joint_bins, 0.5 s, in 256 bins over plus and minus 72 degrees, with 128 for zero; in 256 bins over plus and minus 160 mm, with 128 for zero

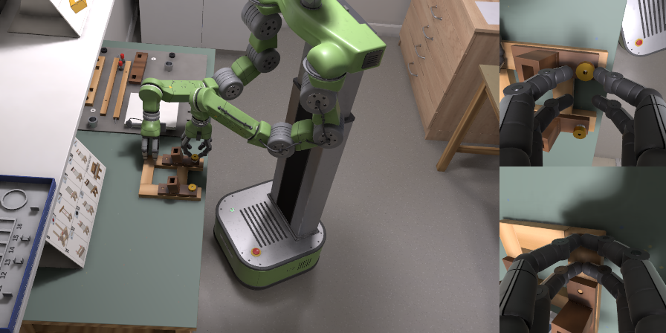R joints -1 -10 52 65 162 118 -98, 540 -100 33, 18 37 -91, -40 -82 -41, 0, tips 18 -8 145, 18 5 144, -18 6 144, -18 -7 146. L joints -35 -22 67 76 112 156 123, 398 -17 94, 8 -4 -100, -91 40 -8, 22, tips 18 19 147, 18 -19 147, -18 -18 147, -18 19 146. Torso joints 683. Base. Camera 945 1208 1579, -36 -55 -76, -89 44 10

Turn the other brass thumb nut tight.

128 128 127 128 129 126 128 1 128 128 128 128 128 128 128 128 128 128 128 128 127 131 118 133 133 122 148 44 128 128 128 128 128 128 128 128 128 128 128 128 132 128 128 128
